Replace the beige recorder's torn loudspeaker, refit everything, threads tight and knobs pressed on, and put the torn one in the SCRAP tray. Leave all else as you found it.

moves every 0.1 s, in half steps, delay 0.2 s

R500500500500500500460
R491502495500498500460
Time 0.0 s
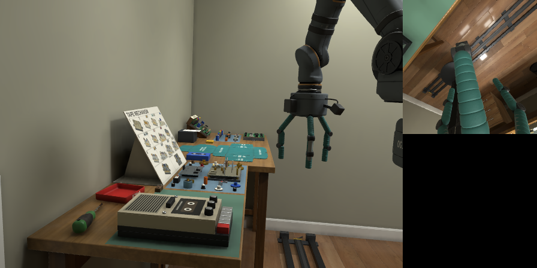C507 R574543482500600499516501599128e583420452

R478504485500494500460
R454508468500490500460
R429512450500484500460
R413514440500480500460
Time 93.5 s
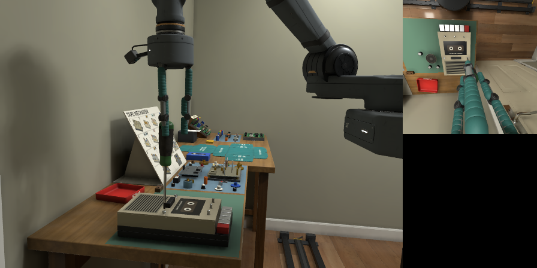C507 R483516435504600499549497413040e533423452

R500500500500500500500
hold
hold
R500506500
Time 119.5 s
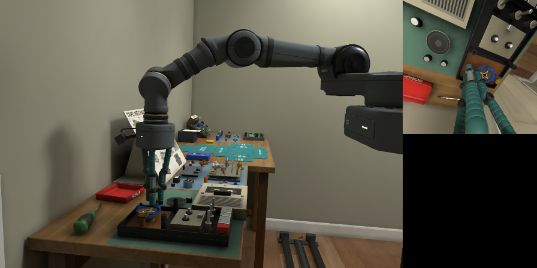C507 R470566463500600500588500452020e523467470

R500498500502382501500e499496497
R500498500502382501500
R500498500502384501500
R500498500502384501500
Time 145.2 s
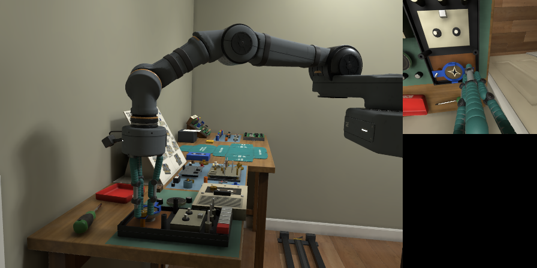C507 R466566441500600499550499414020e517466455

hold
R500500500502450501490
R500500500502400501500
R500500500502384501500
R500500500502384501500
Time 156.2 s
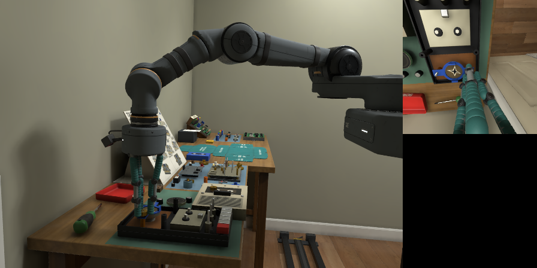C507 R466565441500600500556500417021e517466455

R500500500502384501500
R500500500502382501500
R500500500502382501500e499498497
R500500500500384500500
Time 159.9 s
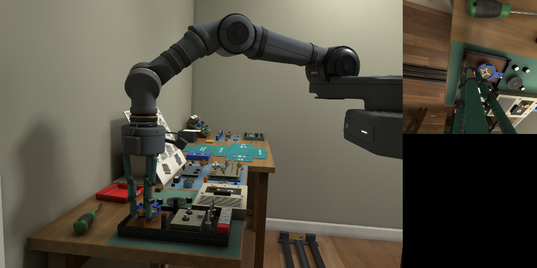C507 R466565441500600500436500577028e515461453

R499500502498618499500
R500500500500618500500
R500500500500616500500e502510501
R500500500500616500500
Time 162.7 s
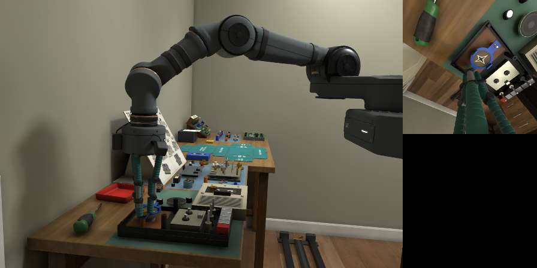C507 R466565441500600500513500599020e516462454

R500500500502384501490
R500500500502384501500
R500500500502382501500
R500500500502382501500
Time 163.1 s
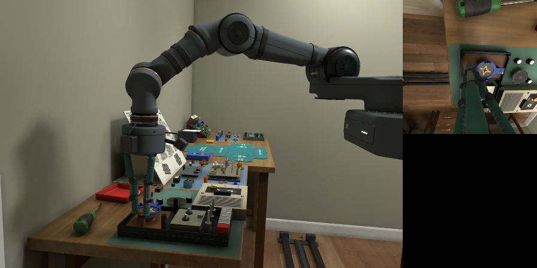C507 R466565441500600500431500573020e515461453

R500500500502384501500e502504501
R500500500502384501500
R500500500502382501500
R500500500502390501500
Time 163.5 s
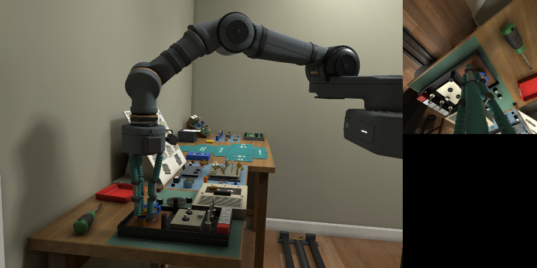C507 R466565441500600499400500492020e515460453

R500498500502432501500
R500494500
R500492500
R500492500
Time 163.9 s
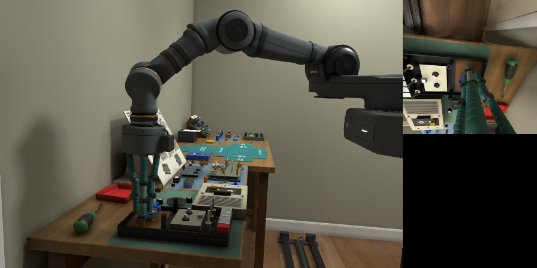C507 R466564441500600500424500434020e515460453

R500496500500500500500
hold
hold
R502480501500502500500
R507462509500508500500
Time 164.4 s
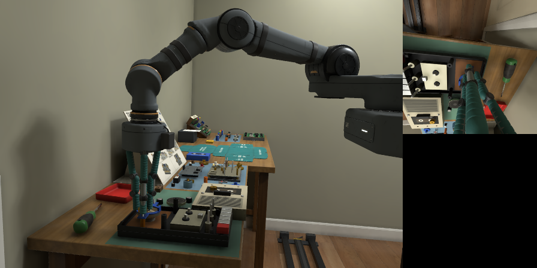C507 R466563441500600500425500434020e515459453

R534464536498532499500
R562478568498560499500
R577494586498574499500e559462566
R582506590499578497500
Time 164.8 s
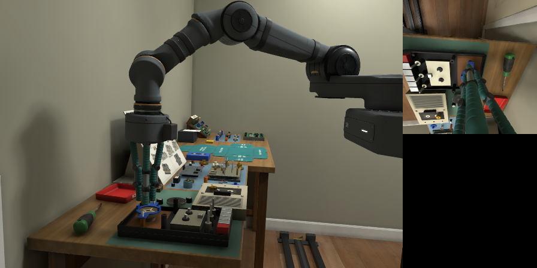C507 R469558444500600500418500443020e518453456

R583512588499580497500
R583514588499582497500
R585514589499582497500
R584512590501582498500
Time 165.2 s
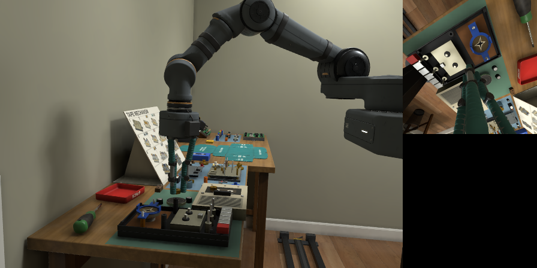C507 R487558463499600500400499498020e531445470

R582512590501580498500
R582514590499580497500e556492561
R582512590498582499500
R581512587500578500500
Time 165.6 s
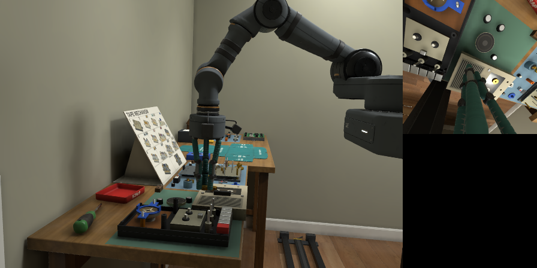C507 R506561483500600500418500557020e543441483

R570518575501568498500
R553526558501554498500
R529528532501530498500
R509524512
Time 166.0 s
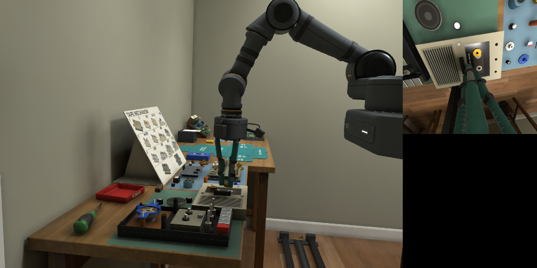C507 R523564501500600499463500593020e554440495

R499514502
hold
hold
R498502499499500502512
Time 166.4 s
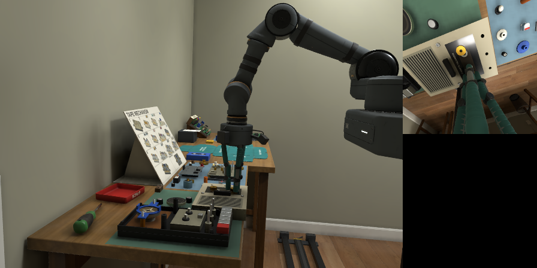C507 R527569505501600500476501597020e554443499

hold
hold
hold
hold
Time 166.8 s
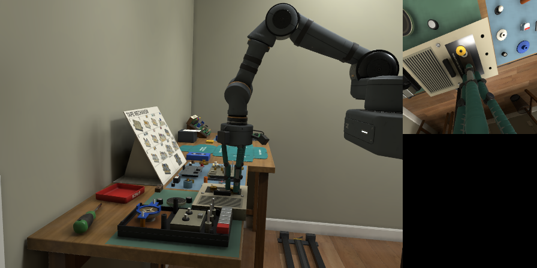C507 R527569505500600500476500597024e555443499

hold
hold
hold
R499480497
R494460493500500500540
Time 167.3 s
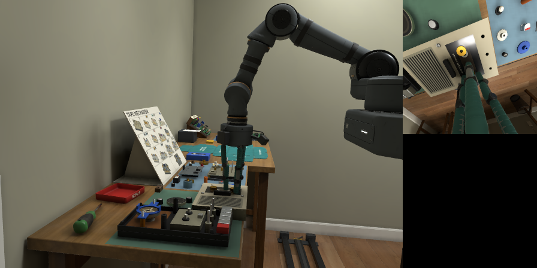C507 R527569505500600500476500597032e555443499

R471452470500504500540
R444456443501510498540
R424474423501514498540e462500448
R414494415500518500537e450518445
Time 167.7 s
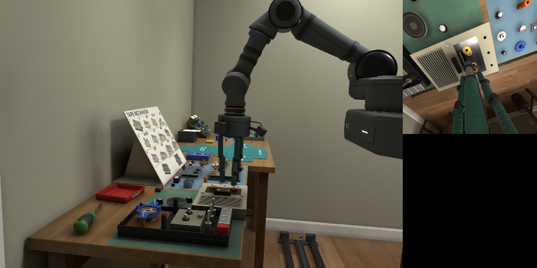C507 R523561501499600500479500598043e556438496

R413502413500518500500e446526444
R413502413500516500500
R411502412499516502500
R411502412499516502500
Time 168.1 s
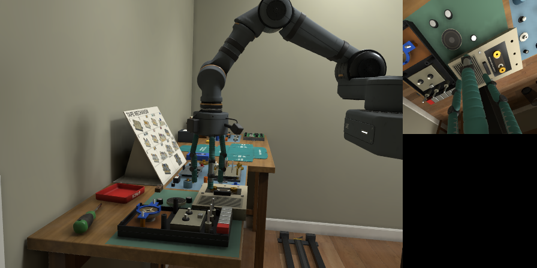C507 R504559482501600500491500600078e545441484

R413502413499516502500
R415502413499516502500
R414500415499516502500
R421500420499516502500
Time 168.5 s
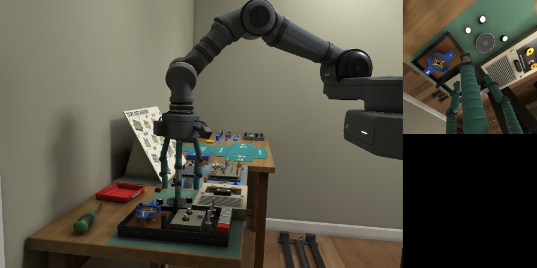C507 R484559463501600500504500600084e531448472

R440502437499512502500
R459502460501508503500
R478500484
R493498495
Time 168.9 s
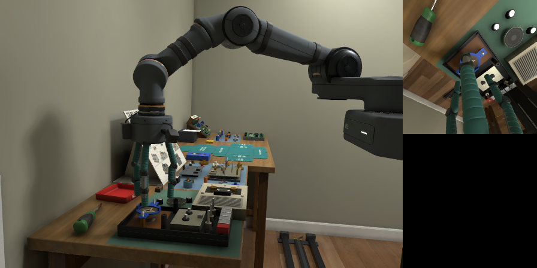C507 R469560448501600500515500599084e519456460

hold
hold
hold
hold
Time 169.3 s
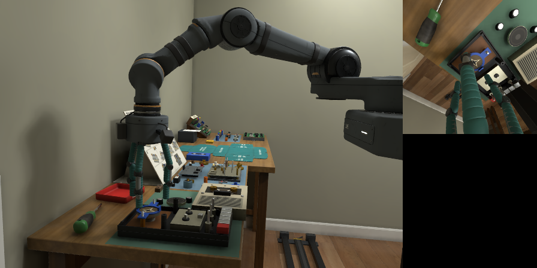C507 R467559447500600500516500599084e517457457

R499514502
R499528502
R500532500
R498528499
R500518500
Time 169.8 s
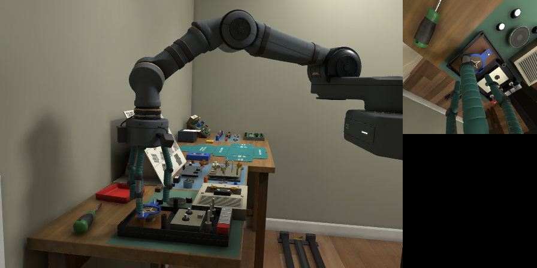C507 R467562447500600500516500599084e517459457

R500506500
hold
R500500500500500500482
hold
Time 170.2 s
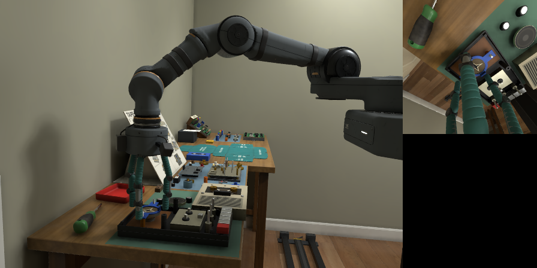C507 R467566447500600500516500599084e516461457

hold
hold
hold
hold
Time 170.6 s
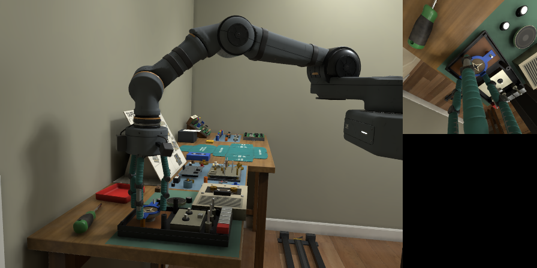C507 R467566447500600500516500599070e516461457

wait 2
R500480500500500500507
R504456501500498500500e514476507
R517428511500486500500
R538418525500468500500
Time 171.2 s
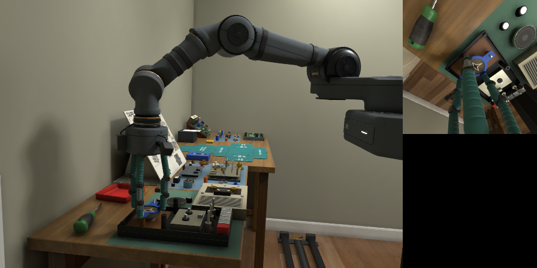C507 R467565447500600500516500599069e516460457

R569450544500442500500
R594490558501422498500
R604510564501412496500
R606514565501410496500
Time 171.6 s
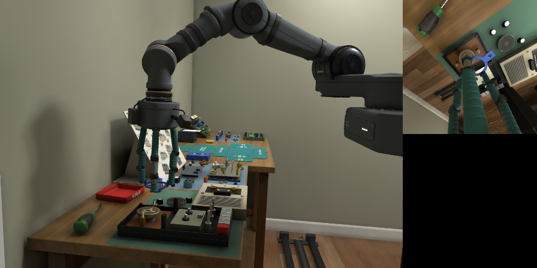C507 R475551452499600500490500600069e526447463

R606516565501410498500
R606518565501410498500
R606518566501410496500e557482542
R599524562501416496500
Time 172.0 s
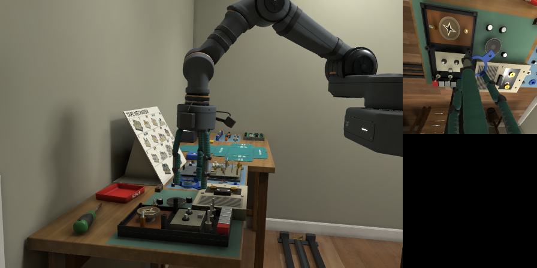C507 R498553466499600500430499571069e541438473

R570548543501442498500
R535570521501470498500
R511560506501488498500
R500536500
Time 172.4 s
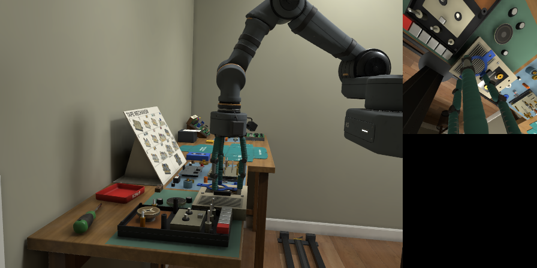C507 R519560478499600499402499521069e551436480

R500514500
hold
hold
R500502500500500500504
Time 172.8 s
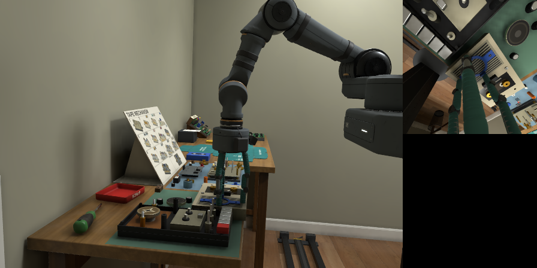C507 R520569479500600500401500515070e547443481

hold
R500502500500500500510
R500502500500500500509
hold
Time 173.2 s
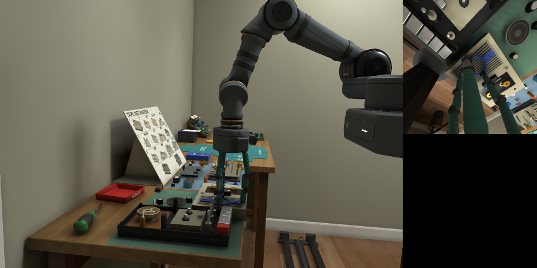C507 R520569479500600500401500515069e547443481

R500500500
hold
hold
R500480500
R496456499500504500500
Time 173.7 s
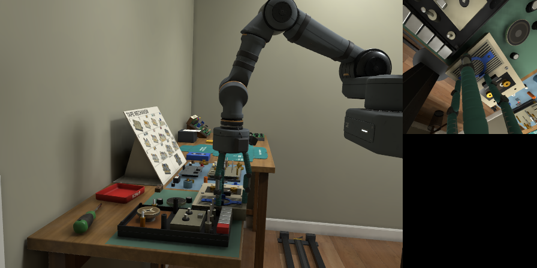C507 R520569479500600500401500515078e547443481

R484430492500518500500
R469420485501538498494
R445450471501564498500
R425490460498586499500e463520478
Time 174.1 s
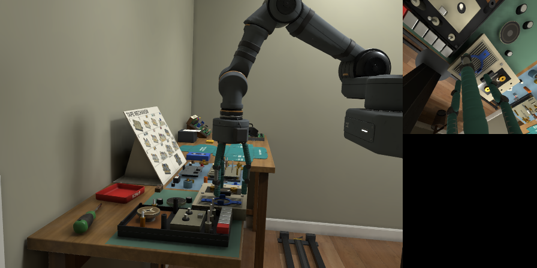C507 R519560478500600500402500521078e550436480

R415510454498594499500e450538473
R416512456500596500500e443544470
R416512456500596500500e443542470
R418512457499596502500e443542470
